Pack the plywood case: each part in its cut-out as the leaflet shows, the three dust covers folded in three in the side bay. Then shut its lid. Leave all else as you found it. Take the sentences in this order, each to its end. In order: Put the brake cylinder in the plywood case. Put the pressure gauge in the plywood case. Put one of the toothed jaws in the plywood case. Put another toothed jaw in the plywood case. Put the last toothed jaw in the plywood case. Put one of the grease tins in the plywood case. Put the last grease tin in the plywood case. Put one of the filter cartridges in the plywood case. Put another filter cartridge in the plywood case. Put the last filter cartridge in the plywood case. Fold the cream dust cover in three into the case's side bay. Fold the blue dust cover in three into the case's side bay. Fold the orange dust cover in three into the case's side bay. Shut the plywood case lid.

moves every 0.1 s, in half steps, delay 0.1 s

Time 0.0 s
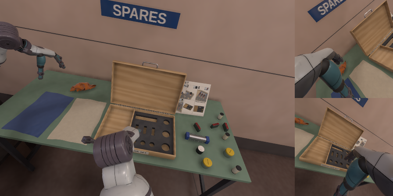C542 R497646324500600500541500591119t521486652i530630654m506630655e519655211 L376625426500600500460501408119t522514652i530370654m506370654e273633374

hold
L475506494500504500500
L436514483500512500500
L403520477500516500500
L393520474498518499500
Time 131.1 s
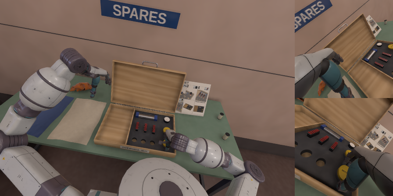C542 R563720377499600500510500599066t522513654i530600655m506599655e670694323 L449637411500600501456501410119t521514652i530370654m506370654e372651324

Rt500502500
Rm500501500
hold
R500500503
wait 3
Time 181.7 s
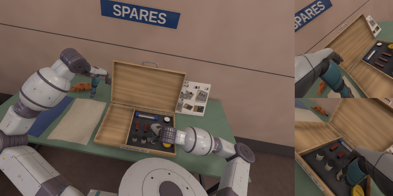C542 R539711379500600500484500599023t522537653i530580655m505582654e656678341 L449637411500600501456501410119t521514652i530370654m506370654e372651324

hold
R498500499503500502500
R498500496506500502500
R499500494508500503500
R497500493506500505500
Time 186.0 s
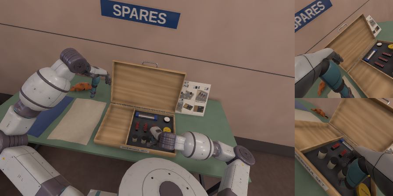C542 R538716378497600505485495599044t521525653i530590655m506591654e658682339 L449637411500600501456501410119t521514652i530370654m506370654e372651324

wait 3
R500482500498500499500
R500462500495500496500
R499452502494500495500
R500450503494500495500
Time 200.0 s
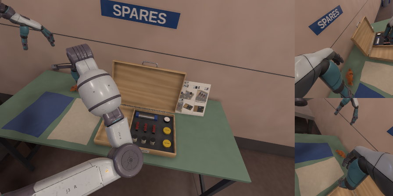C542 R424630405500600500454500589046t521525653i530592655m506592654e496638310 L353604454500600501428501431112t522509653i530377655m506376654e252625410

R507564535503514500500 L521596491501482498500t500489500i500510500m500511500
R504562535503514500500 L521594491501482498500t500489500i500510500m500511500
R504564535503512500500 L519596491500482500500t500489500i500511500m500511500
R504562535503512500500 L519596494500482500500t500489500i500511500m500511500
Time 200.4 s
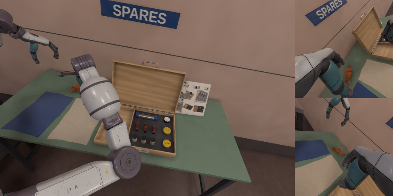C542 R426644412500600501463499593046t521525653i530592655m506592654e495645309 L357624452501600502438502422085t522495653i530390655m506390654e247632406

R506564536502514501500 L519596494501482498500t500490500i500511500m500511500
R506564536502514501500 L520594492501482498500t500490500i500511500m500511500
R504564535503514500500 L520594492500482500500t500491500i500505500m500505500
R504562535503512500500 L520594492500482500500t500498500i500505500m500505500
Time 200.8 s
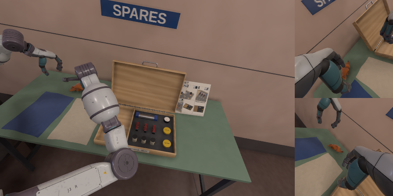C542 R427657420499600501473499596046t521525653i530592655m506592654e492652310 L361645451501600502449503414058t522482653i530404655m506404655e246640404

R506562536503512500500e489524502 L521596491501482498500t500498500m500502500
R506562536503514500500 L520596492501482498500m500501500
R504564535503514500500 L519594491500482500500t500491499i500507499m500503499
R504564535502514501500 L519594491500482500500t500498500i501500500m500501500
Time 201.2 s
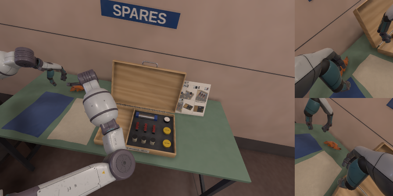C542 R428670428500600502482498598046t521525653i530592655m506592654e489658311 L366664450501600503461503408049t522478653i530408655m506408654e247648403

R505564534502512501500 L520592492502484501500i500499500
R503566527503510500500 L516586495502488501500
R503572517501508498500 L514578495500492500500m500499500
R502572514501506498500e490530493 L508574496501494498500i500499500
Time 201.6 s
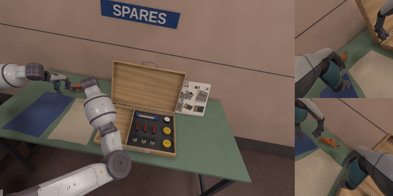C542 R428684435499600503491497600046t521525653i530592655m506592654e485665312 L370684449501600503472503404046t522475653i530409655m506409654e251657402

R502574511500506500500e490530493 L508572496501494498500e504526491
R501572513502506501500e487532493 L510574497500494500500e507526493
R501572513503506500500e486532492 L511574498502494501500e510528493
R502574514501506498500 L510574497502494501500
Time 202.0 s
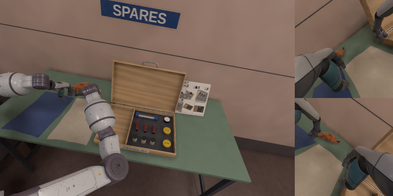C542 R429699437499600503495497600046t521525653i530592655m506592654e483671311 L372699448501600503476503403047t522476653i530408655m506408654e252663400

R501574513500506500500 L510572497500494500500
R501574513500506500500 L510574497500494500500
R502568511 L510568497
R503542507501502498500 L507542497501498498500
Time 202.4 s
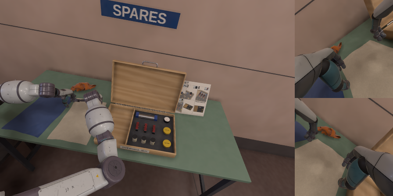C542 R429717440500600503500497600046t521525653i530592655m506592654e478680310 L374717447500600503481503402047t522476653i530408655m506408654e255672397

R500514503
hold
L498498499
hold
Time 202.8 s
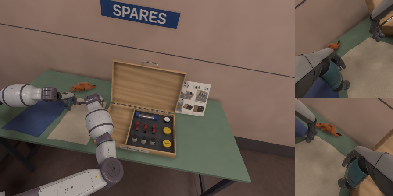C542 R429720441500600503500497600046t521525653i530592655m506592654e477680310 L375720447501600503482503402047t522476653i530408655m506408654e255673397

hold
R498522499 L502522501
R496540495 L502540504e505510496
R496540495 L503538502e504508498
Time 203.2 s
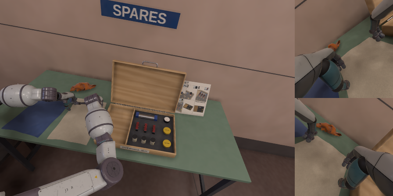C542 R429723441500600503500497600046t521525653i530592655m506592654e476682309 L375723447501600503482503402047t522476653i530408655m506408654e256674396

R498518499 L500520503
R500510500 L500510500
R500510500 L498512499
L498514499
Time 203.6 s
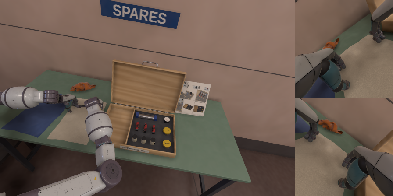C542 R429727440500600503500497600046t521525653i530592655m506592654e476684308 L375726448501600503482503402047t522476653i530408655m506408654e256675396

Lt500501500
hold
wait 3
R500502503
Lt499502501
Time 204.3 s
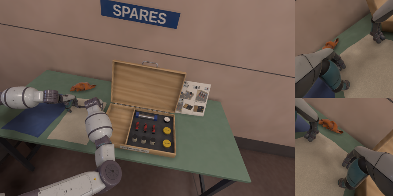C542 R429728440500600503500497600046t521525653i530592655m506592654e476684308 L375727448501600502482503402047t522475653i530408655m506408654e256675396

hold
R500500503
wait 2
R502504501 L498510499t500503500
R502508501 L498508499
hold
R499506502
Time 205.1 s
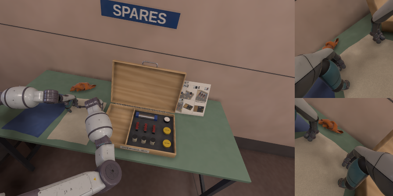C542 R429728440500600503500497600046t521524653i530592655m506592654e476684308 L375727448501600503482503402047t522475653i530408655m506408654e256675396

Lt499503501
hold
Rt501502500i500498500m500499500 Lt499501500i500502500m500501500
Rt501506500i500495500m500495500 L500508500t500496500i500505500m500505500
Ri500495500 Lt500495500i500505500
Ri500495500m500495500 Li500505500m500505500
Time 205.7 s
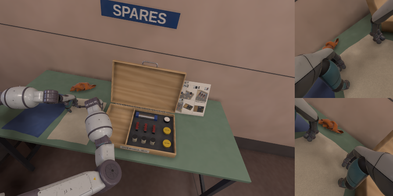C542 R429728440500600503500497600041t521527653i530588655m506589654e475684308 L375726447501600503482503402043t521474653i530411655m506411654e256675396

Rt500505500i500495500m500495500 Lt500495500i500505500m500505500
R502506501i500495500m500495500 Lt500494500i500505500m500505500
Rt500505500i500495500m500495500 Lt500494500i500505500m500505500
Rt500505500i500495500m500495500 Lt500493499i500505500m500505500
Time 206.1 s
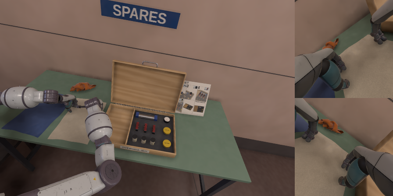C542 R429728440500600503500497600031t521531654i530582655m506583654e475684308 L375726447501600503482503402035t521472654i530417655m506417654e256675396

Rt500506500i500495500m500495500 Lt500492499i500505500m500505500
Rt500506500i500495500m500495500 Li500505500m500505500
Rt500506500i500495500m500495500 Lt500494500i500505500m500505500
Rt500506500i500495500m500495500 Lt500495500i500506500m500505500
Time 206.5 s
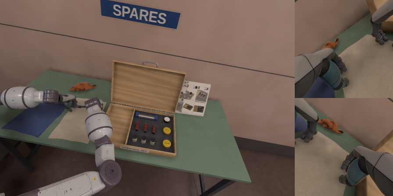C542 R429728440500600503500497600019t521536654i530576655m506576654e475684308 L375726447501600503482503402024t521467653i530424655m506423654e256675396

Rt500506499i500494500m500495500 Lt500494500i500506500m500505500
Rt500507499i500494500m500495500 Lt500493500i500506500m500505500
Rt500506500i500494500m500495500 Lt500492500i500506500m500505500
Ri500494500m500495500 Lt500492499i500506500m500505500
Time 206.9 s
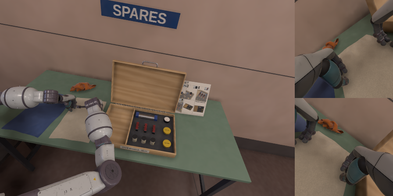C542 R429729440500600503500497600005t521544653i530569655m506569655e475684308 L375726447501600503482503402012t521463654i530431655m506430655e256675396

Rt500505500i500494500m500495500 Lt500491499i500506500m500505500
Rt500507499i500493499m500495500 Lt500491499i500506499m500505500
Rm500495500 Li500505499m500505500
Rt500506500m500495500 Lt500493500m500505500
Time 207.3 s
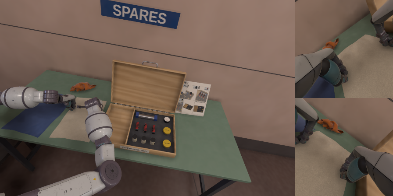C542 R429729440500600503500497600000t521548654i530563655m506563655e475684308 L375726447501600503482503402000t521455654i530438655m506436655e256675396

Rt500506500m500497500 Lt500493500
Rt500507499 Lt500492500
Rt501508497i500494498m500498499 Lt500490499
Rt502519493i499487495m501494497 Lt501487495i500507497m500503498
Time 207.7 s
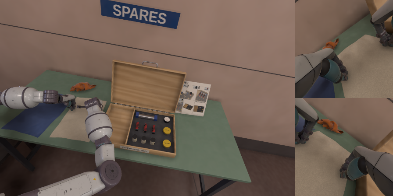C542 R429728440500600503500497600000t521549655i530563655m506561655e475684308 L375726447501600503482503402000t521453655i530438655m506439655e256675396

Rt504531486i498478490m501490494 Lt503474490i499516494m500507496
Rt505539481i497472487m501488493 Lt505462482i498525488m501511493
Lt506460480i497527487m501512493
hold
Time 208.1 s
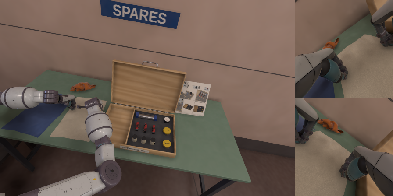C542 R429729440500600503500497600000t520552653i531561654m505558653e475684308 L375727447501600503482503402000t520448653i531439655m507441653e256675396

Lm500511494
Li497526487m497511494
hold
hold
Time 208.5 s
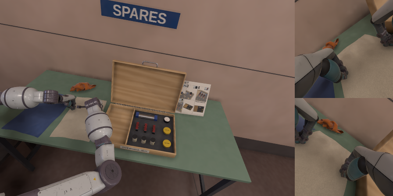C542 R429729440500600503500497600000t520552653i531561654m506558653e475684308 L375727447501600503482503402000t520448653i530439654m506442653e256675396

hold
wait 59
R500492500e504490501 L499496502
R500480500e508486503 L499484502
R500470503 L499472502
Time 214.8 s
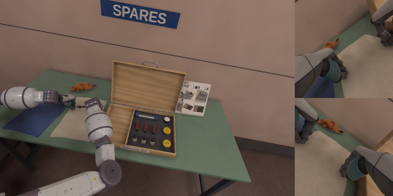C542 R429728440500600503500497600000t520552653i531561654m506558653e476684308 L375726448501600503482503402000t520448653i530439654m506442653e256675396

R498476499 L498474499
R498482499 L500482500
Rt501499500i499504500m500507501 L500494500t501501500i500496501m500493502
Rt501498500i500504501 Lm499493502
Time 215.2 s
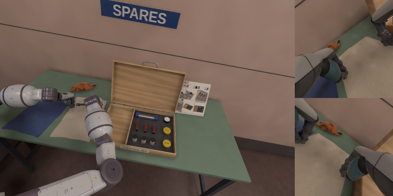C542 R429723440500600503500497600000t520552653i531561654m506558653e477681309 L375721448501600503482503402000t520448653i530439654m506442653e256673397

Ri500503500m500506501 Lt500502499i500496500m499493501
Rt501506497i500496498m500501500
Rt501507498 Lt501496498i500502498m500500499
Rt501503499i500498499m500499500 Lt501496499i500502499m500501500
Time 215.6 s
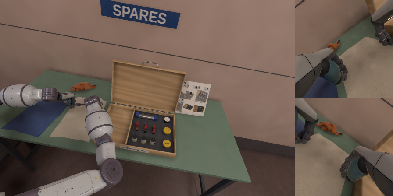C542 R429723441500600503500497600000t520552652i531565655m505564654e477681309 L375721448501600503482503402000t520450652i530435655m505435654e256673397

R500500503t500490502i501510502m500510502 Lt501507502i500491502m500490502
R499502504t500469502i501523502m499528503 L500502503500498500500t500529503i501477503m500475503
R501502506t501459501i501539501m500540501 Lt501540501i500459500m500461500
R501502506t501464499i499529499m501529499 Lt500536499m501472499
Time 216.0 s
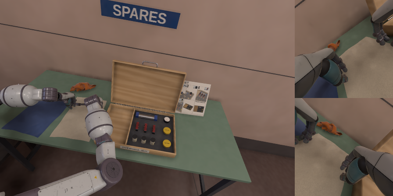C542 R429723441500600503500497600026t520534655i532580657m505582657e477681309 L375722448501600503482503402026t520465655i531420657m505418657e256673397

R501500506t501480498i498522498m501518498 L499500502i499479498m501482498
R499500504499498502500m500508499 L498500503499498502500t501508499i499493499m501491499
R499500504
R501500506t501500500i500501499m500502499 L500502503
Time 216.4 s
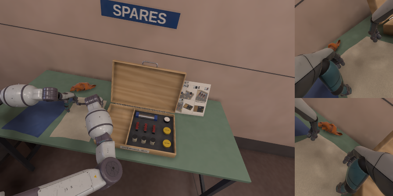C542 R429723442500600503499497600080t521507653i530608655m506608655e476681310 L375721448500600503483503401080t521493653i530392655m506393655e256673397

R501502506 L500502503
R501502506
R499502504 L499500502
R499500504 L499500502498498499500
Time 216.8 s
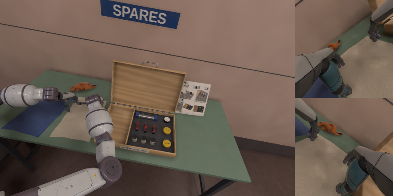C542 R429724443499600503499497600081t522507653i530608654m506609654e476681311 L375722449500600503483503401081t521493653i530392655m506391655e257673397

R499500504498498499500 L500500503
R501500506 L500500503
R501502506
R499502504 L499502502
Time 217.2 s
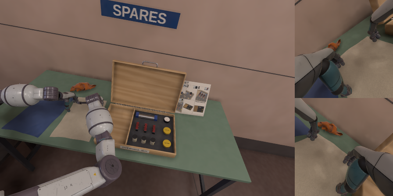C542 R429724444500600502499498600081t522507653i530608654m506609654e475680312 L375722449501600502484502401081t521493653i530392655m506391655e257673397

R498500506 L500502503499498502500
R498500506
R501502506 L500500503
R501502506499498502500
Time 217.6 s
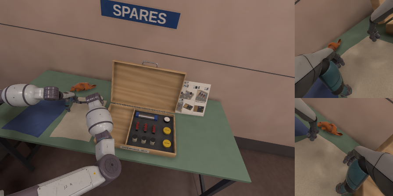C542 R429724446500600502498498600081t522507653i530608654m506609654e474680314 L375722450500600502485501401081t521493653i530392655m506391655e257674397

L499500502
R499500504 L499500502
R500502503 L499500502500498500500
hold
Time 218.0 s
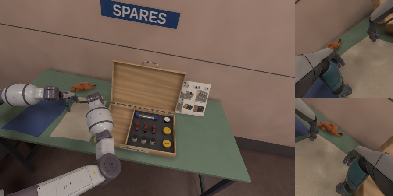C542 R428724447499600501498499600081t522507653i530608654m506609654e474680314 L374722450500600502485502401081t521493653i530392655m506391655e257674397

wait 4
R498500499
hold
R501500498
hold
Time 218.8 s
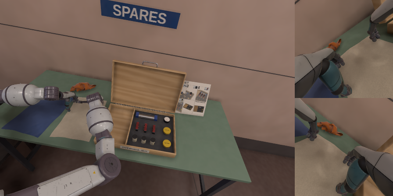C542 R428724446499600502498498600081t522507653i530608654m506609654e474680314 L374722450500600502486502401081t521493653i530392655m506391655e258674397

hold
R500514500498500499500 L500516500498502499500
R500528500 L500530500
R499528502498498499500 L500528500497500500500
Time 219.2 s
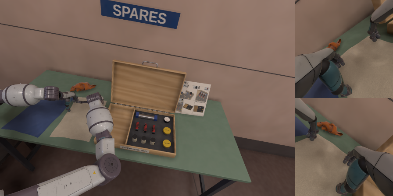C542 R429726446500600501498499600081t522507653i530608654m506609654e473681314 L374724450500600501485501401081t521493653i530392655m506391655e257675397

R500516503 L502514501
R502508501 L501508498
R501508498 L500510497
R498506499 L501510498
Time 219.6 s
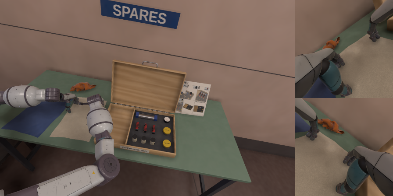C542 R429729446500600501497499600081t522507653i530608654m506609654e473682314 L375727450500600501485501401081t521493653i530392655m506391654e258675396

R500506500t499500500 L500510500
Rm500499501
Rt500500501
Rt500503501i500497501m500498501 Lt500497500i500501500m500502501
Rt500507500i500493500m500495500 Lt500493500i500504500m500505501
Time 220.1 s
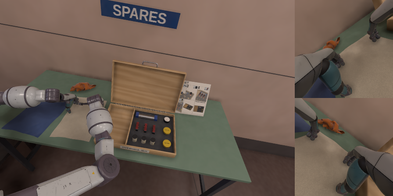C542 R428729446500600501497499600080t521507653i530608654m506609654e473682314 L375727450500600501485501401081t521493653i530392655m506391654e258676396

Rt500510500i500490500m500492500 Lt500490500i500508500m500509501
Rt500511500i500489500m500489500 Lt500488500i500510500m500512500
Rt500510500i500495500m500494500 Lt500497500i500505500m500507500
Rt500503500i500496500m500495500 Lt501486499i500508499m500504499
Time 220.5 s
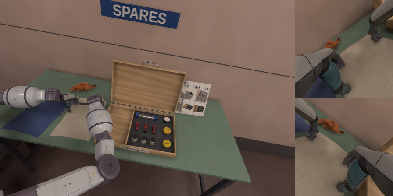C542 R429729446500600500497500600065t521514653i530598654m506601655e473681314 L375727450500600501485501401065t521485653i530399655m506398654e258676396

Rt500503500m500496500 Lt502472495i500517497m500507498
Rt500503500 Lt503460490i500525495m500512497
Rt500504500 Lt503469492i500521496m500513498
Rt501513499i500492499m500496499 Lt501487497i500511498m500510500
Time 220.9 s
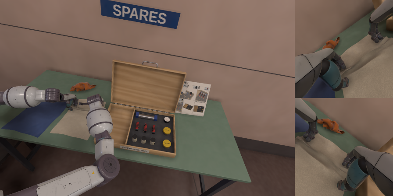C542 R429729446500600500497500600056t521518653i530595654m506595655e473681314 L375727450500600500485500401016t523452647i530421651m506411652e258676396

Rt502525496i500484497m500492498 Lt499503503i500502501m500506501
Rt502526495i499483497m500491498 Lt498510505i500497502m500503502
Rt500493501i500507501m500503501 Lt498511505i500496503
Rt499481503m500507502 Lt499509503
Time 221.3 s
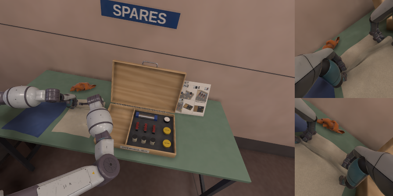C542 R429729446500600500497500600025t522539650i530581652m506588653e473682314 L375727450500600500485500401007t523450648i530426651m506419652e258676396

Rm500509502 Lt499506502i500497502m500500502
Rt499487501i500505501m500506501 Lt500504501
Rt500491500 Lt500504501i500497501
R500502503 L502502501500500500500t500502501m500500501
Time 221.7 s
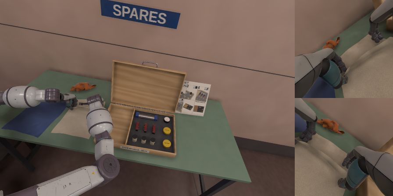C542 R429729446500600500497500600053t521522653i530594655m506596655e473682314 L375727450500600501485501401017t522459652i530423653m506420654e258676396

hold
Rt500499501m500501501
Rt500504500m500500501
Rt500505500m500499500 L500504500m500501500
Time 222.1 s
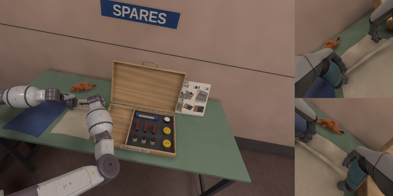C542 R429729447500600501497499600058t521517653i530595655m506597655e473682314 L375727450500600501485501401019t522460653i530421654m506420654e258676396

Rt500505500 Lt500495499i500503500m500502500
R500504500 Lt501483495i500511497m500506498
R500506500m500499500 L500506500t503471489i499519493m500510496
Lt504470487i499520492m500511496
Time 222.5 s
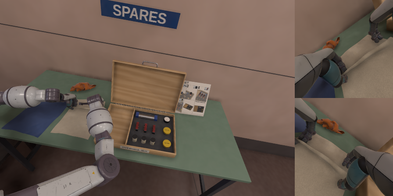C542 R429729446500600500497500600053t521521653i530595655m506596655e473681314 L375727450500600501485501401000t522448649i530429652m506426652e258676396

Lm500508497
Rm500499500 Li500517493
Lt503476489i500519493m500506498
Lm500507498
Rm500499499 Lt503476489i500520492
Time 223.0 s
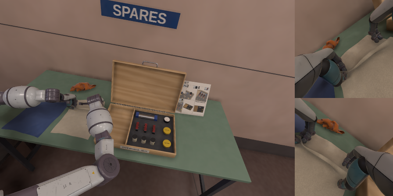C542 R428729446500600500497500600053t521521653i530595655m506595655e472681314 L375727450500600501485501401000t522447649i529428653m506430651e258676396

Rt500502499 Lt503475488i500522491m501506498
Lm501506498
Ri500499500
Rt500503501i500495500m500497501 Lt503474488
Rt500504501i500494500m500496501 Li499522491
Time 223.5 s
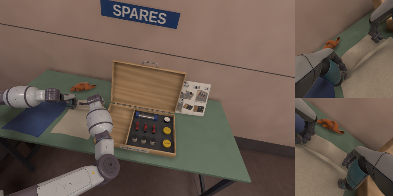C542 R429729446500600501497499600051t521523653i530594655m506594654e472682314 L375727450500600501485501401000t523447649i530428653m506433651e258676396

R502502501m500496500 Li499523491
R502502501t500505500i500494500m500495500 Lt503473488m500506498
Rt500505500i500494500m500495500 Lt503473487i500524490
Rt500506500i500494500m500495500 Lt504472487i500524490m500507498
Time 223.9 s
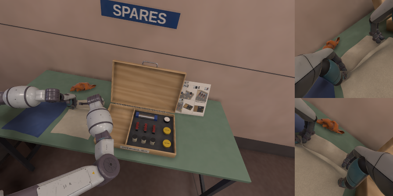C542 R429729446500600500497500600039t521527654i530585655m506587655e473681314 L375727450501600501485501401000t523447650i529428654m506433652e258676396

Rt500505500i500494500m500495500 Lm501507497
Rt500506500i500494500m500495500 Li500525490
Rt500506500i500494500m500495500 Lt504471486
Rt500506500i500494500m500495500 Lm500507497
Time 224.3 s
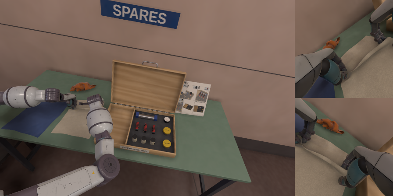C542 R429729446500600500497500600026t521532654i530578655m506581655e473681314 L375727450501600501485501401000t524447651i532429655m506435652e258676396

Rt500507500i500494500m500495500 L500506500i497525489
Rt500507500i500493500m500495500 Lt502471485
Rt500507500i500493500m500495500 Lt503471486m501506498
Rt500508499i500493499m500495500 Li490517492m501507497
